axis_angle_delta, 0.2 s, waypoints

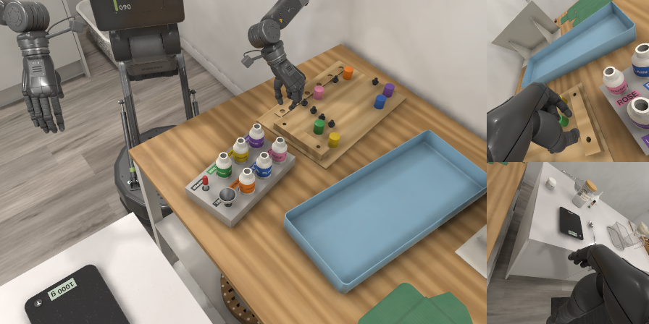R 518 -220 316, 0 0 -100, 100 0 0, 96, tips 15 -12 123, 21 106 124, 4 106 125, -13 107 122, -28 104 102. L 444 392 150, 1 1 -100, -78 -63 -1, 12, tips 15 -26 124, 16 -63 125, 6 -44 74, -10 -40 66, -22 -39 60. Base. Camera 1396 43 1081, -62 14 -77, 22 98 0

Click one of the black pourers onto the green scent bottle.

right position: 0.0 0.0 0.0; rotation: 0.38 -0.93 -0.05 0.1
left position: -5.3 8.3 -2.0; rotation: 0.00 0.08 1.00 7.0; gripper: 0.3; thumb: 0.0 -0.8 -0.1; index: 0.0 0.5 -0.2; middle: 0.0 0.0 -0.2; ring: 0.0 0.0 -0.3; little: 0.1 0.0 -0.3
base: 0.0 0.0 0.0
